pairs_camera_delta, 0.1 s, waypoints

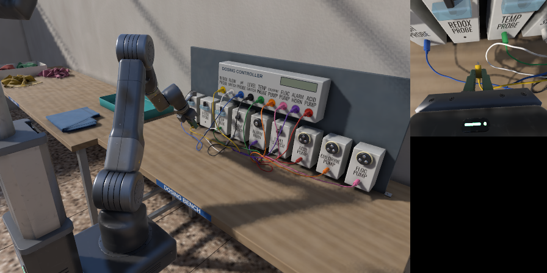R -55 -55 1373, 38 59 71, 71 30 -63, 13. Base. Camera 615, 1 -90 -43

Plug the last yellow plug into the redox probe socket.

position x=+12 y=-9 z=+53 rotation rx=+0.2 ry=+0.0 rz=+0.0 grip=-13 | base forward=+0 left=+0 turn_left=+0.0
